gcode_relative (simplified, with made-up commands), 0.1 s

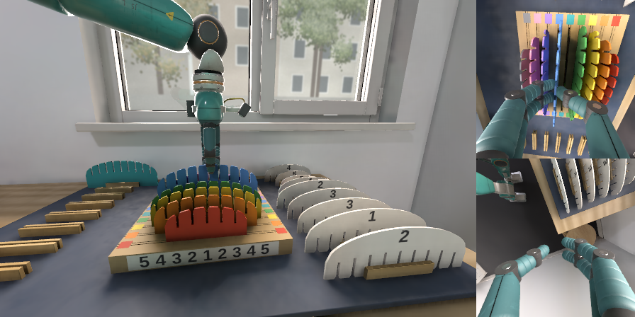R 398 -304 265, 7 1 -100, 100 1 7, 19, tips 0 -19 145, 12 18 147, -12 18 147. L 522 149 131, 6 2 -100, -94 -33 -6, 0, tips 0 8 145, 12 -7 146, -12 -8 146. Base. Head 12 12. Camera 189 19 220, 96 20 -21, 21 -98 0

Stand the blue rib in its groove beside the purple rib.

T1 G91 G1 X0.0 Y0.0 Z0.0 A0.0 B0.0 C0.0 S19.6
T2 G91 G1 X0.9 Y0.3 Z-0.6 A0.5 B-0.2 C0.0 S0.4
